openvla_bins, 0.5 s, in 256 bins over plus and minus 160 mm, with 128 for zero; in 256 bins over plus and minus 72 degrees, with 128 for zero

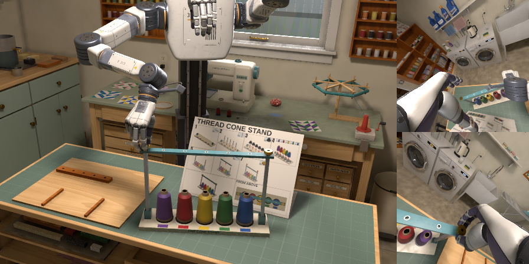R -167 41 1263, -1 92 40, -33 37 -87, 18, tips 15 30 124, 24 63 125, 6 64 125, -10 40 60, -21 39 55. L -6 -321 1240, -2 92 40, -17 -40 90, 96, tips 15 12 123, 21 -106 124, 4 -106 125, -13 -107 122, -28 -104 102. Base. Camera 840, 2 -92 -40

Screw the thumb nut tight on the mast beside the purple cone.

128 128 127 126 219 168 10 128 128 128 128 128 128 128 128 128 128 129 126 128 129 126 128 128 128 128 128 128 255 128 128 128 128 128 128 128 128 128 128 128 128 128 128 128 128 128 128
